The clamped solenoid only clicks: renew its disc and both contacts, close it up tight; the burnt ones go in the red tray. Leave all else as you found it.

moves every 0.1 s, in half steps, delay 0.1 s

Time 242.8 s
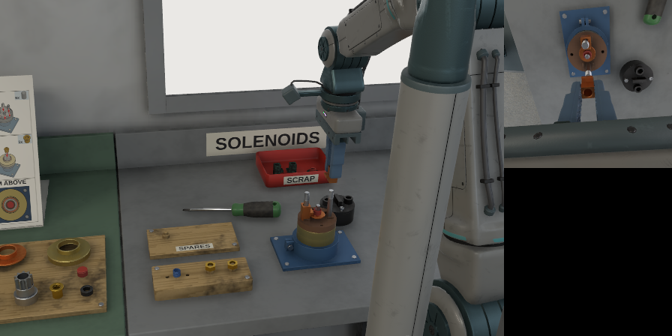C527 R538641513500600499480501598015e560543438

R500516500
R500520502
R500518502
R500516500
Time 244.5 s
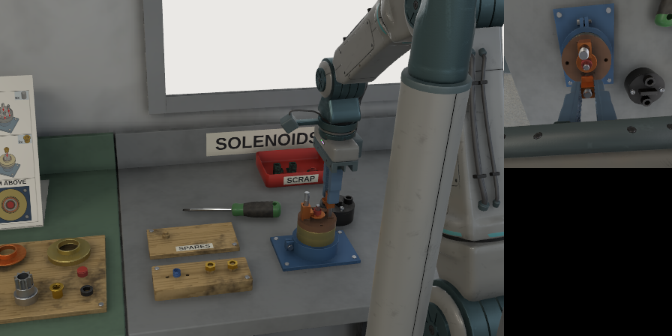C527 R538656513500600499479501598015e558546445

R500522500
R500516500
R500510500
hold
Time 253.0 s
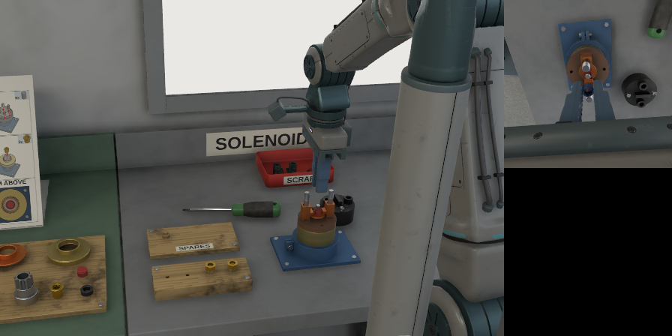C527 R532650512500600499480501598013e558545442

R500538500
R500526500
R502516500
R500514500
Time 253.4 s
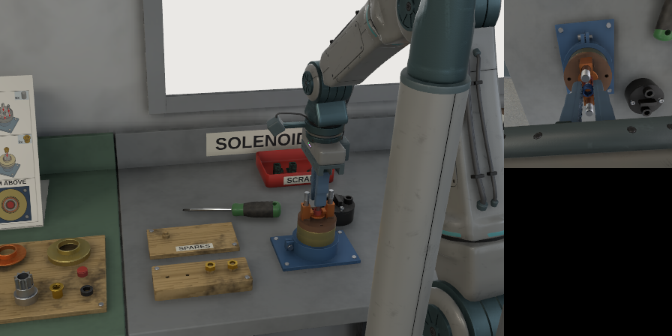C527 R532656512500600499480501598013e556546444

R500514500
R500514500
R500512500
R500510500
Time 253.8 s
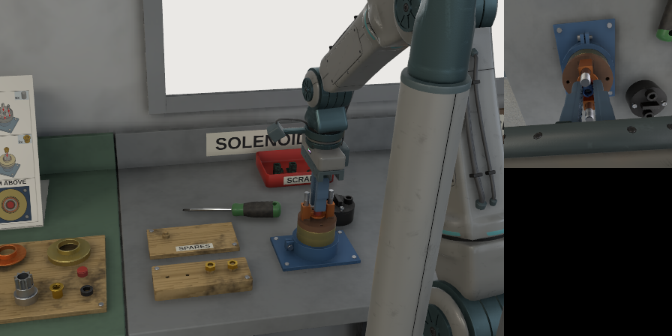C527 R532659512500600499480501598013e556547446

R500506500
hold
hold
R500502500500500500510
R500502500500500500509
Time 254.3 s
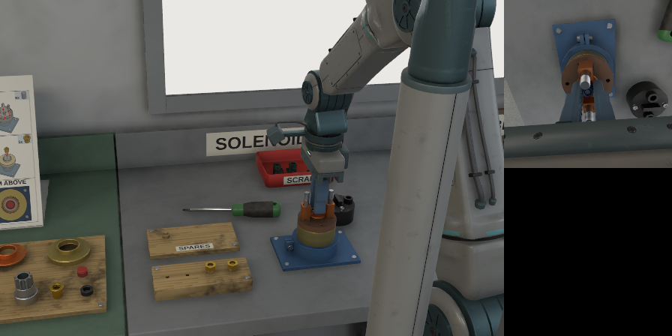C527 R532659512500600500480500598023e555547446

hold
hold
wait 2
R502486500
R502472500
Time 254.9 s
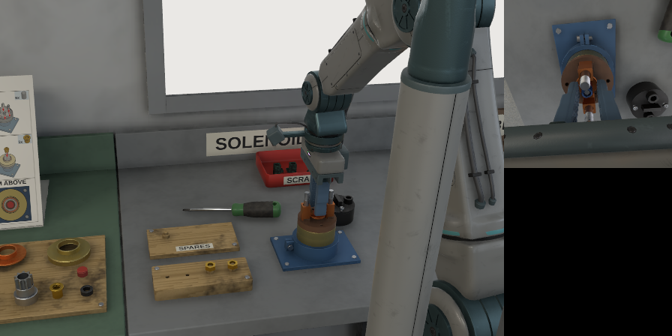C527 R532659512500600499480501598022e556547446

R500450500
R500438500500502500511
R503434508500520500500
R509444519500540500531
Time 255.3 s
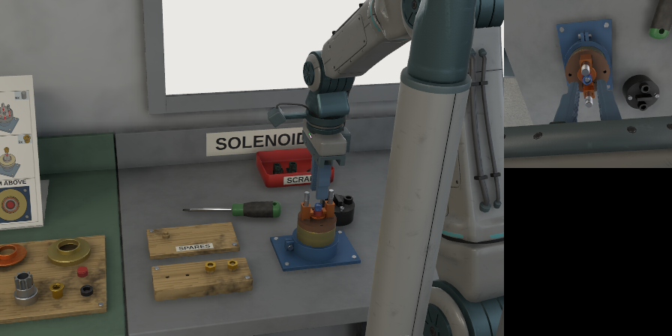C527 R533647512500600500484500599022e558544441

R519468544500562500500
R530496566500578500540
R536526580498590500530
R537548584498598500528
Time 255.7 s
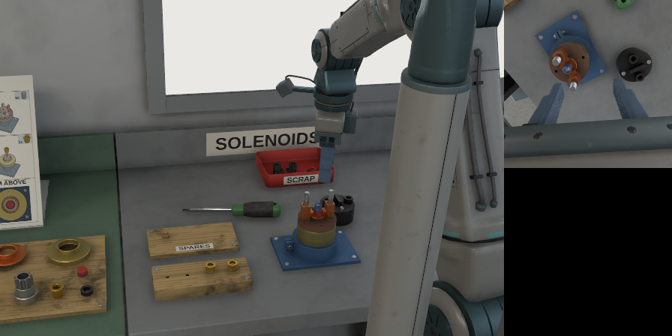C527 R538646526500600499542501591088e556547447

R534564578500600500500
R531570572502600500500
R527572561502594500500e467550564
R524568551500584500500
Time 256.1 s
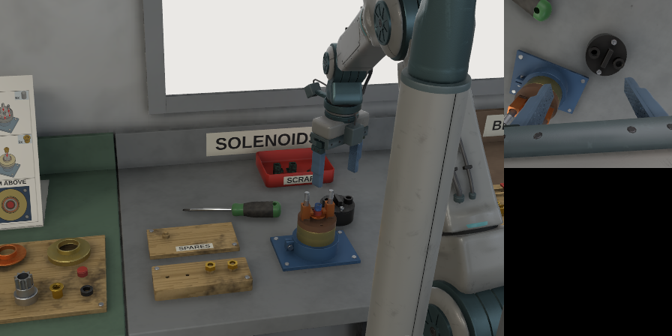C527 R544658538500600499586500551090e551557462

R515552534500560500500
R509532519502538500500
R505514507502518500500
R500508502500508500500
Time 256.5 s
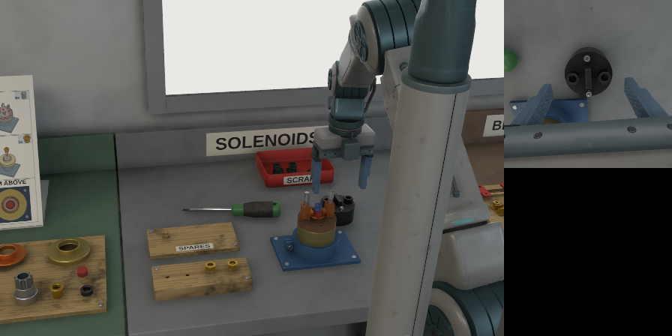C527 R546666543500600500598500522090e548562468

R500504502500504500500
hold
hold
hold
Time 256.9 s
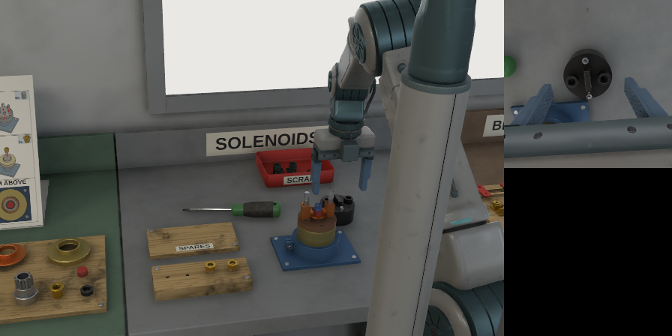C527 R546667543500600500598500520090e547563468

hold
R500508500
R500518500
R500536500
R500546500
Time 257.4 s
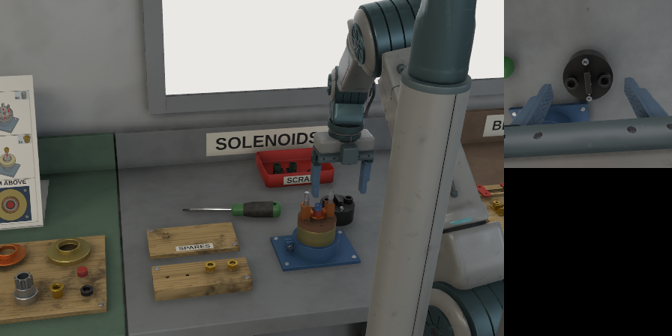C527 R546670543500600500598500520090e547564470

R500546500
R500538502
R500530500
R502524500
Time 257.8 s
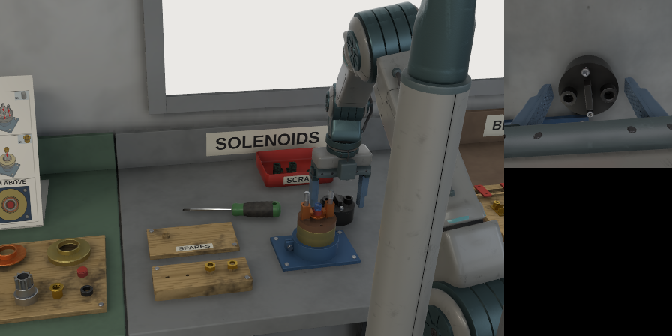C527 R546678543500600499598500520090e547567473

hold
R500504500
hold
R498500500500500500460
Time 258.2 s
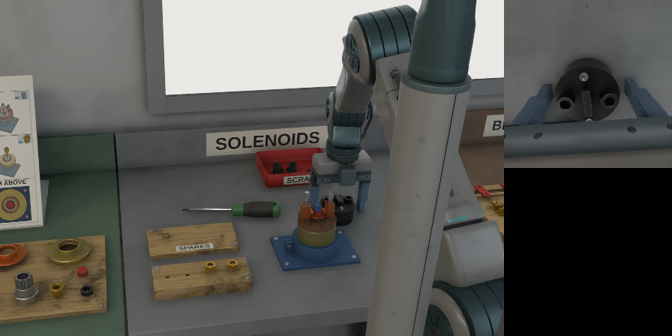C527 R546680543500600500598500520090e546568474

R500500500500500500460
R500500500500500500460
R502500500500500500490
R500500500500500500490
R500500500500500500490
hold
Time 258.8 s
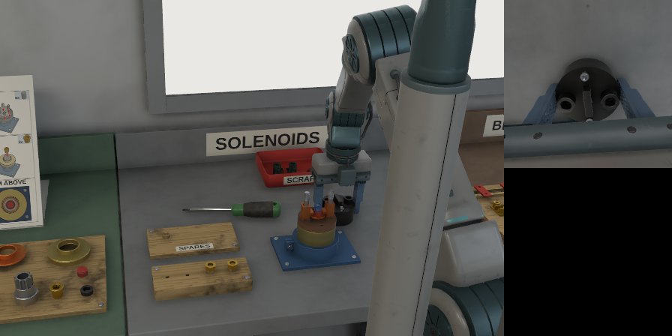C527 R546680543500600499598500520071e546568474

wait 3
R500486500
R500470500
R499442496
R497420490
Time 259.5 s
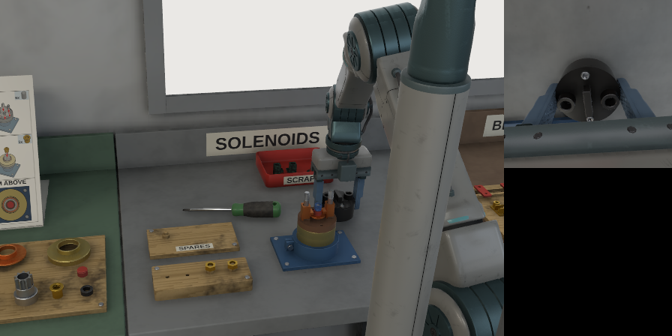C527 R546673543500600500598500520071e547566471

R493400479
R487394468
R481400452
R473408439
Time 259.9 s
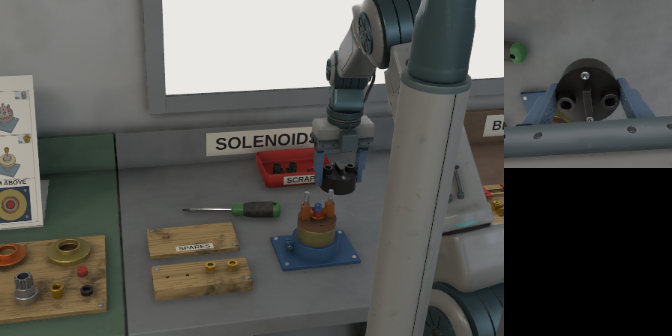C527 R543653536500600500598500520071e549556459

R467424426
R463438414
R463464411
R463484416
